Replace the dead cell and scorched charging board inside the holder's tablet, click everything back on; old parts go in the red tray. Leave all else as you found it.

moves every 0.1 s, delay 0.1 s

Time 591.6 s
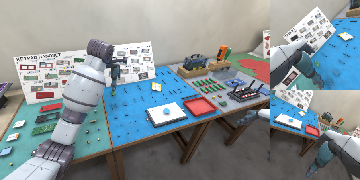C537 R612603313500600501504499600119t521486652i530630654m506630655e658483204 L474599404500600500496500400119t521513652i530370654m506370654e428619303

hold
B500499500
B500497502
B500494503
B500490505
B500487506
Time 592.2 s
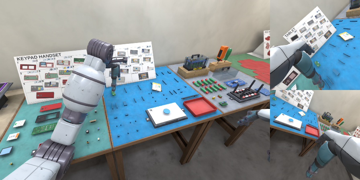C537 R612603313500600501504499600119t521486652i530630654m506630655e658483204 L474599404500600500496500400119t521513652i530370654m506370654e428619303

B501484508
B501481509
B501478511
B500475512
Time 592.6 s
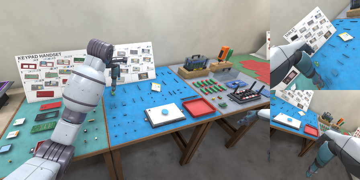C537 R612603313500600501504499600119t521486652i530630654m506630655e659483204 L474599404500600500496500400119t521513652i530370654m506370654e429619302

B500473513
B501471514
B501469515
B501466517
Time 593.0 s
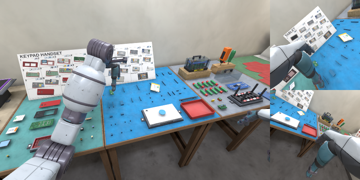C537 R612603313500600501504499600119t521486652i530630654m506630655e660483205 L474599404500600501496501400119t521513652i530370654m506370654e429619303

B501464518
B501463518
B501462518
B501461519
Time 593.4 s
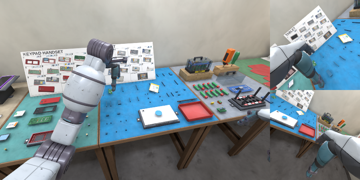C537 R612603313500600501504499600119t521486652i530630654m506630655e660483205 L474599404500600500496500400119t521513652i530370654m506370654e429619302

B502461519
B502460520
B501460520
B501459520
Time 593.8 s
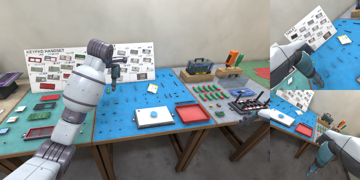C537 R612603313500600501504499600119t521486652i530630654m506630655e658483204 L474599404500600500496501400119t521513652i530370654m506370654e428619303

B501460519
B501460519
B501461519
B502462519
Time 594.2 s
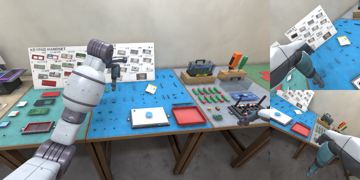C537 R612603313500600501504499600119t521486652i530630654m506630655e660483205 L474599404500600500496500400119t521513652i530370654m506370654e429619302

B502464518
B501466517
B501468516
B501469515
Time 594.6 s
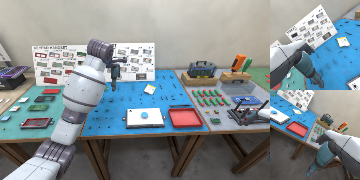C537 R612603313500600501504499600119t521486652i530630654m506630655e659483204 L474599404500600500496500400119t521513652i530370654m506370654e429619302

B501471514
B500474513
B500477511
B500479510
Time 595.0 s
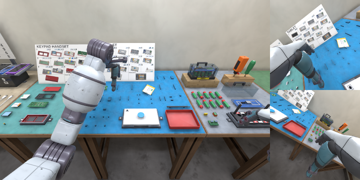C537 R612603313500600501504499600119t521486652i530630654m506630655e659483204 L474599404500600500496500400119t521513652i530370654m506370654e428619302

B501482509
B501485507
B500488505
B500491504
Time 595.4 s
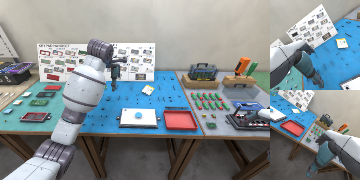C537 R612603313500600501504499600119t521486652i530630654m506630655e658483204 L474599404500600500496500400119t521513652i530370654m506370654e428619303

B500495503
hold
hold
hold
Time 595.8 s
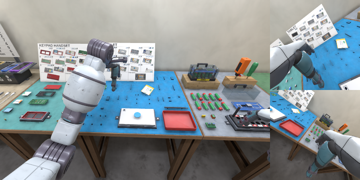C537 R612603313500600501504499600119t521486652i530630654m506630655e658483204 L474599404500600500496500400119t521513652i530370654m506370654e428619303

hold
hold
hold
hold
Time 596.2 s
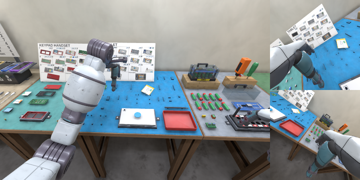C537 R612603313500600501504499600119t521486652i530630654m506630655e658483204 L474599404500600500496500400119t521513652i530370654m506370654e428619303

R501500500
R502501501500501500500
R503501502501502501500e505510495
R504502502501503501500e507514493
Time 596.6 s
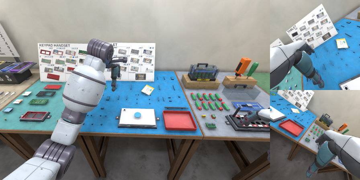C537 R613603313499600501505499600119t521486652i530630654m506630655e659485203 L474599404500600500496500400119t521513652i530370654m506370654e428619303

R505503502501503502500e507515493
R505503502501503502500e508516493
R504504504501503502500e509519494
R504505504501504502500e510523494
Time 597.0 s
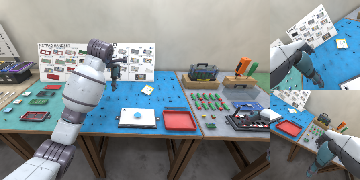C537 R615604315497600503510497599119t521486652i530630654m506630655e662492200 L474599404500600501496501400119t521513652i530370654m506370654e428619303

R504506505501504502500e510525494
R504506506502504502500e510527494
R502508507502504503500e511531495
R500509508501504503500e511533497
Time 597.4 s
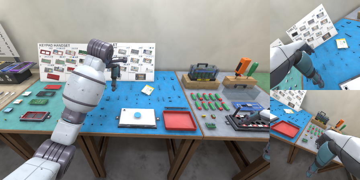C537 R616607317494600505515496599119t521486652i530630654m506630655e665500198 L474599404500600500496500400119t521513652i530370654m506370654e428619303

R498509509501504503500e510535500
R496510510501504503500e510536501
R494510512501504504500e509537504
R491511513500503504500e508538509
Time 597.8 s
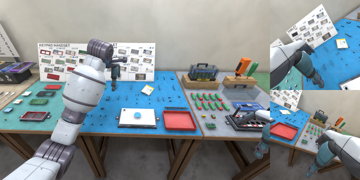C537 R615610321489599507521495598119t521486652i530630654m506630655e670514197 L474599404500600500496500400119t521513652i530370654m506370654e428619303

R488511515500502503500e507538513
R486510517500501503500e505536517
R483510517500501503500e504538518
R479509518500501503500
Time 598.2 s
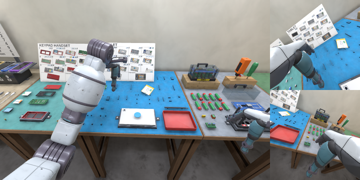C537 R609615328483598507525497597119t521486652i530630654m506630655e673534204 L474599404500600500496500400119t521513652i530370654m506370654e428619303

R477508520500500502500
R475507520499499501500
R473505521499498501500e498528533
R471503521500498501500e495524535
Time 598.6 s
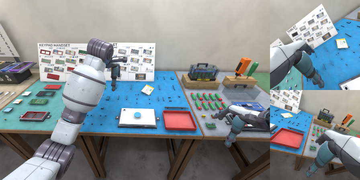C537 R599618336480598506524499597119t521486652i530630654m506630655e673547216 L474599404500600500496500400119t521513652i530370654m506370654e428619303

R468500523500497500500e494522539
R466500522500497499500e492520541
R469498521500497498500e491515539
R469496520500496498500e490511539
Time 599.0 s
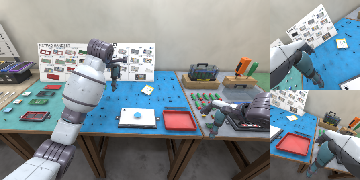C537 R585618346481598505520499598119t521486652i530630654m506630655e670556233 L474599404500600500496500400119t521513652i530370654m506370654e428619303

R469495518500496498500e489508538
R470493517500496497500e489503537
R471493516500496496500e488500537
R473492515500497496500e487500535
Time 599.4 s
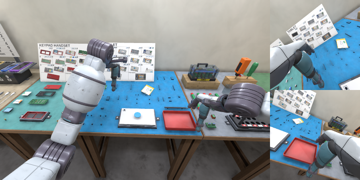C537 R574616352484599503515499599119t521486652i530630654m506630655e667558245 L474599404500600500496500400119t521513652i530370654m506370654e428619303

R475491514500497496500e487498533
R477491513501497496500e487496530
R478491511501497496500e487494528
R480490510501497496500e487493526
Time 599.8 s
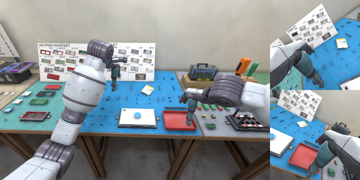C537 R563612359491599503510498600119t521486652i530630654m506630655e660556262 L474599404500600500496500400119t521513652i530370654m506370654e428619303

R483491509501497495500e488492524
R485492508501498496500e489491521
R487493507501498496500e490491518
R489493506501498497500e491493515
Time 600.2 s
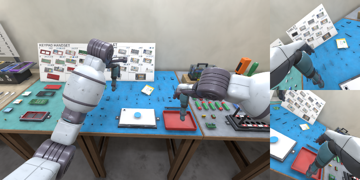C537 R557609362496600504507496600119t521486652i530630654m506630655e656553269 L474599404500600500496500400119t521513652i530370654m506370654e428619303

R491494504501499497500e493494512
R493496503e495494509
R495497502500499499500
R497498501500499499500
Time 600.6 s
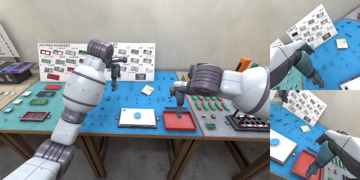C537 R554607364499600505505495600119t521486652i530630654m506630655e653550275 L474599404500600500496500400119t521513652i530370654m506370654e428619303

hold
hold
R500500500
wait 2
Ri499500500m500495500
Ri497500500m500471496
Ri494500499m501438475
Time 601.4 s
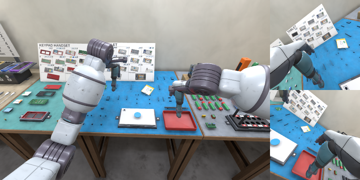C537 R553606364500600505504495600119t521486652i530630654m506629654e652550276 L474599404500600500496500400119t521513652i530370654m506370654e428619303

Ri493500499m502436452
Rm502457448
Rm502483466
Rm501495487
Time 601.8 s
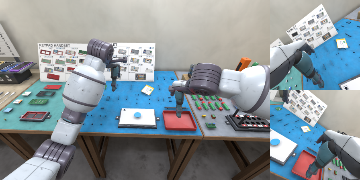C537 R553606364500600505504495600088t521486652i523629653m507560611e652550276 L474599404500600500496500400119t521513652i530370654m506370654e428619303

Rm501498492
Rm500499495
R500500501 L501501498t500499500i500501500m500502500
R497502504497497503500 L509506489t500495501i500505501m500505500
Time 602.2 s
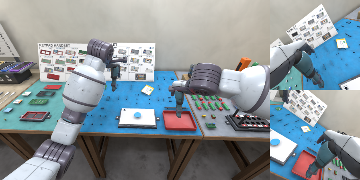C537 R553606364500600505504495600086t521486652i522629653m509555594e652550276 L474599404500600500496500400119t521513652i530370654m506370654e428619303

R494503507494493505500 L518512479t500492501i500508501m500508500
R492504510491490507500 L526517470t500490501i500510501m500510500e492513487
R491504511489488509500 L530520465t500489500i500510500m500511500e490513485
R490504512489487510500 L530522463t500489500i500510500m500511500
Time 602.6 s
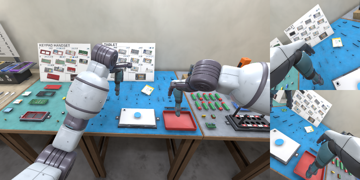C537 R551607366494600497495503600085t521486652i522629653m508554593e652550277 L480603396500600501496501400107t522506653i530379655m506378654e427623299

R490504513489488510500 L532522462t500489500i500510500m500511500
R490506513489488510500 L532522462t500489500i500511500m500511500e509519482
R489505513489487510500 L533521463t500489500i500511500m500512500e497511487
R489505513489487510500 L530521465t500489500i500510500m500512500e496508489
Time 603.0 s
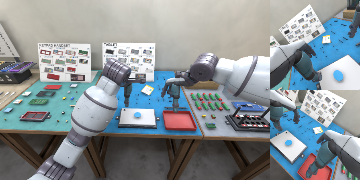C537 R546609371483596479476517596085t521486652i522629653m508554593e648551281 L494613380500600501496501400080t522492653i530392655m506391654e429631291

R488505513489488510500 L526520468t500490500i500510500m500512500e503511487
R488507512489488509500 L518521478t500491500i500505500m500505500e504512486
R489506513489488509500 L509521490t500498500i500505500m500505500
R489507513489488510500 L502514498t500498500i500504500m500503500
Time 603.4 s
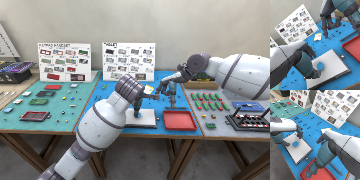C537 R541611375476588460455527585085t521486652i522629653m508554593e641556289 L505621367500600501496501400055t522480653i530404655m506405654e429636285

R488507513489488510500 Lt500497500
R488506512489488509500 Lt500491499i500506499m500503499
R488506512489488509500 Lt499500500i500501500m500501500
R487507511490488508500 Lt500499500i500502500
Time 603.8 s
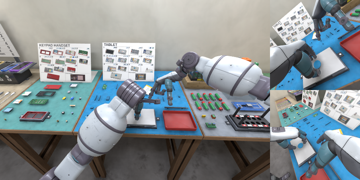C537 R536613380473576441437532571085t521486652i522629653m508554593e629563299 L505625366500600501496501400047t522476653i530408655m506408654e428637283

R486508510491489507500 Lt500502500i500498500
R485508505493492505500 Lm500499500
R485511499495495503500e480507510
R483512494e490506504
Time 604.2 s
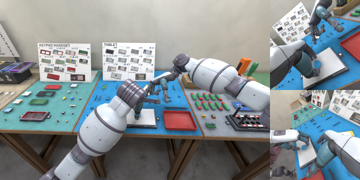C537 R529617383476564427423533555085t521486652i522629653m508554593e613569309 L505625366500600500496500400046t521475653i530409654m506408654e429637283

R481514492e495507501
R481515491e497508499
R482514491e497507500
R488508495
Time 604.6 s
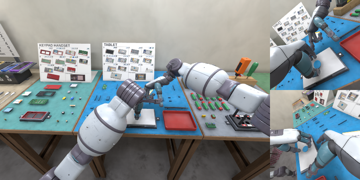C537 R522622380476563426422533553085t521486652i522629653m508554593e611572309 L505625366500600500496500400047t521476653i530408654m506408654e428637283

hold
hold
hold
hold
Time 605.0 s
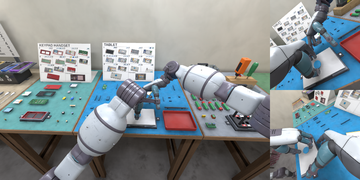C537 R519624379476563426422533554085t521486652i522629653m508554593e611573309 L505625366500600500496500400047t521476653i530408654m506408654e428637283

hold
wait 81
L502504500
L503507500
L503509500
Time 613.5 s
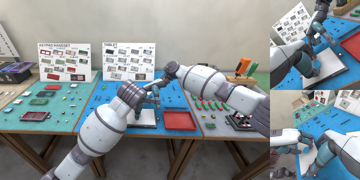C537 R520624379476563426422533554085t521486652i522629653m508554593e611573309 L506626366500600500496500400047t521476653i530408654m506408654e429637283

L503508500
L502506500
hold
Lt500499500i500501500m500501500
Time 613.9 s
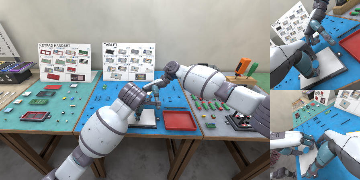C537 R520624379476564427422533554085t521486652i522629653m508554593e611573310 L506628367500600501496501400047t521476653i529408654m506408654e429638282

Lt500496500i500504500m500505500
hold
R500500500 Lm500505500
Lt501496500i500505500m500505500
Lm500505500
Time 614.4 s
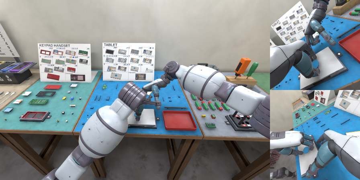C537 R519624379476563427422533554085t521486652i522629653m508554593e611573309 L506628366500600501496501400042t521474653i529411654m506413654e429638282

Lt501496500i500505500m500505500
Lt500496500i500505500m500505500
Lt500495500i501506500m500505500
Li501506500m500499500
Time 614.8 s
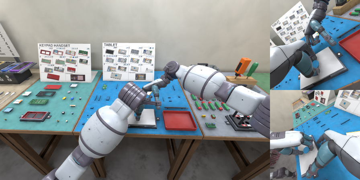C537 R519624379476563427422533554085t521486652i522629653m508554593e611573309 L507628367500600501496501400036t521472653i529413655m506418654e429638282

Lt501500500i500507500m500499500
Li500507500
Li500508500
L500504499i500509499
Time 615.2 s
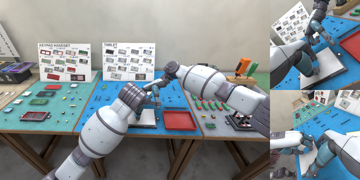C537 R519624379476563427422533554085t521486652i522629653m508554593e611573309 L507628367500600501496501400034t521472653i530417656m506418655e429638282

Lt500499500i500510499
Lt500497500i500506499m500501500
Lt501487497i499512496m500504498
Lt502476494i499518493m500508497
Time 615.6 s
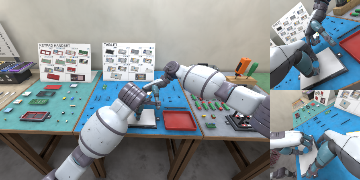C537 R519624379476563427422533554085t521486652i522629653m508554593e611573309 L507628367501600502496502400031t522472653i530421656m506419654e429638282

Lt503469491i499523491m500509496
L500501499m500508497
L500499499
L499497499t502472492
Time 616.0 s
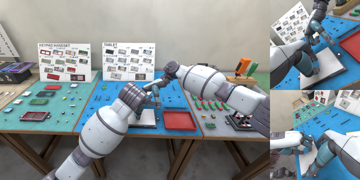C537 R519624379476563426422533554085t521486652i522629653m508554593e611573309 L507628366500600501496501400027t522469653i530422655m505421653e429638282

L499496499501500500500
L499497497507500500500t502476493i499520493m501507498
L499498494512500500500t502480494i499518494m501508498
L499499495510500500500t502479493i499519493m501508497
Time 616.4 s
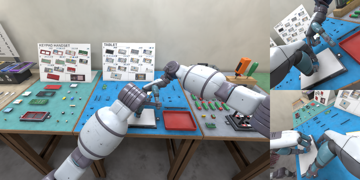C537 R519624379476563426422533554085t521486652i522629653m508554593e611573309 L507626366501600507496507400015t522460651i530427654m506422654e428638282

hold
hold
L499502500501500501500
hold
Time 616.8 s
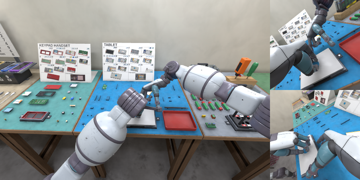C537 R519624379476563427422533554085t521486652i522629653m508554593e611573309 L507626365501599512496512401014t522459651i529427654m506421655e426640279

hold
hold
hold
L500501500
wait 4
R501506495500500501500
R503510491
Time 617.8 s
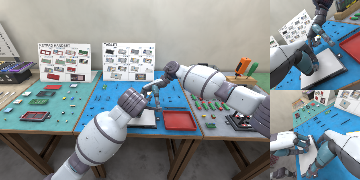C537 R519624379476563427422533554085t521486652i522629653m508554593e611573309 L507626365501599512496512401013t523459651i529428654m506421655e426640279

R503509490
R501503491
R500502489
R500502488
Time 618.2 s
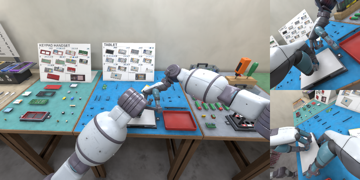C537 R520627375476563427422532554086t521486652i521631652m508554593e614575307 L507626365501599512496512401006t523457651i529440649m506419655e426640279

R499502485 Li500504499m500512495
R498502483i502495503
R498502486i504491504
Ri507486506
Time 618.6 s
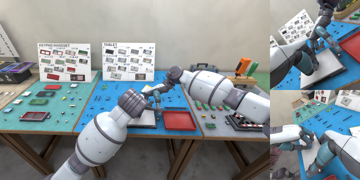C537 R520627371473565428424531557091t521486652i517640648m508554593e618576303 L506626365500599512496512401005t522456651i529441650m505420656e426640278

R496504492i507483508 L499497501
R497505492i508482508 L499496500
R497506491i509481508 L499494500
R497506491i509480508e494500504 L499493499
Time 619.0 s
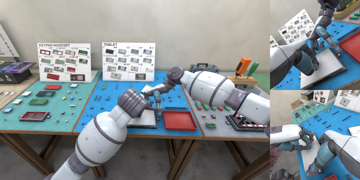C537 R520628371472565429424531558089t521486652i518637649m508554593e620576302 L507626364501599512496512401005t522457651i529441650m505420656e426640278

R497507490i508478508 L499492499
R497507489497494499500i508478508 L499490499
R497507488i507477508 L500490499
R497508488i507476508 Lt502482494i500511496m501506499
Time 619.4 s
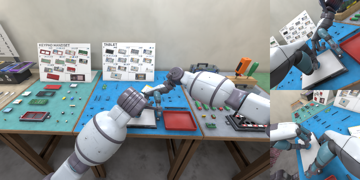C537 R521628372471565430425530559088t521486652i521636650m508554593e620575302 L506624364501599513496513401000t522453650i529439651m506430651e426639279

R497508488i507475508 L500498499t499507504i501491504m500494504
Ri506474508 Lt500504504i501495504m500497504
Ri505473508 Lt500501503i501497503m499499503
Lt500496501i500502501
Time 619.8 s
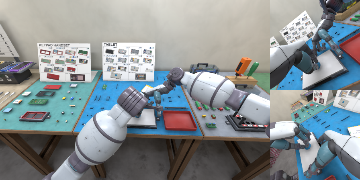C537 R521629372471566430425529559088t521486652i522634651m508554593e620576302 L506623364500599513496513401005t521456653i530433655m506428654e426639279

Ri505472508 Lt500494500m500505500
Ri505472507 Lt500494500m500505500
Ri505472507 Lt500496499i500503499m500501500
R500499498500500500500i505471507 Lt502485495i500510496m500504498
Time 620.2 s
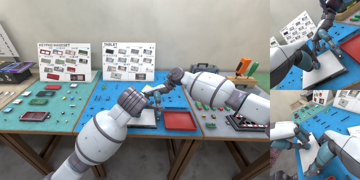C537 R521629372470566431425529559087t521486652i522633652m508554593e620576302 L506623364500599513496513401000t521451654i529435655m506434654e426639279

Ri504469508 Lt503478492i500515494m501506497
Lt504471488i499519491m501509496
Ri501478504 Lt504473488
Ri501479504 Lt503476489i498517492
